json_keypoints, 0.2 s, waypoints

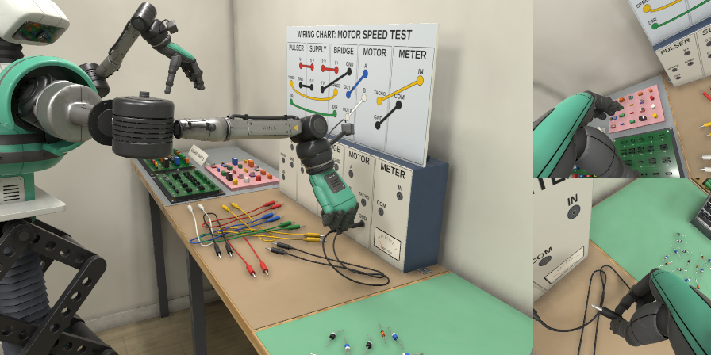R 438 -630 111, 23 29 -93, -10 -94 -32, 0, tips 15 36 125, 16 57 125, 7 45 63, -10 43 56, -22 42 51. L 489 -39 353, 0 0 -100, -100 0 0, 96, tips 15 12 123, 21 -106 124, 4 -106 125, -13 -107 122, -28 -104 102. Base. Camera -292 -1152 510, 67 67 -31, 70 -71 -1
{"right": {"points": [411.1, -665.6, 222.7, 439.2, -621.0, 114.5, 437.1, -640.0, 108.0], "thumb": [14.9, 36.0, 124.9], "index": [16.3, 57.2, 125.5], "middle": [6.7, 45.0, 63.0], "ring": [-10.1, 43.0, 56.0], "little": [-22.2, 41.6, 50.7]}, "left": {"points": [488.4, -38.9, 473.1, 430.7, -39.2, 353.0, 546.7, -39.2, 353.3], "thumb": [15.1, 12.0, 123.1], "index": [21.1, -105.7, 124.2], "middle": [4.0, -106.2, 125.3], "ring": [-12.5, -106.9, 121.6], "little": [-28.1, -104.4, 102.2]}, "base": [0.0, 0.0, 0.000]}

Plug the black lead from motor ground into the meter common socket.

{"right": {"points": [415.8, -661.5, 225.7, 451.4, -620.4, 118.3, 446.4, -638.5, 111.5], "thumb": [16.0, 47.7, 121.0], "index": [18.0, 47.4, 122.6], "middle": [6.7, 45.2, 63.5], "ring": [-10.2, 43.2, 55.9], "little": [-21.5, 41.7, 51.4]}, "left": {"points": [488.6, -38.6, 473.3, 430.9, -39.0, 353.2, 546.9, -39.1, 353.4]}, "base": [0.1, 0.0, 0.000]}
